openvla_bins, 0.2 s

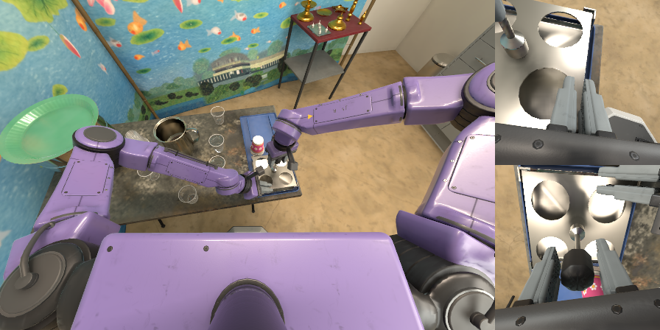R 113 -15 636, 0 45 89, -92 34 -17, 44. L 84 95 677, 73 20 65, 16 88 -44, 10. Base. Head 0 63. Camera 697, 0 -45 -89

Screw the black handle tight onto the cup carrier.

128 128 128 128 128 128 10 128 128 128 128 128 128 0 128 128 128 128 128
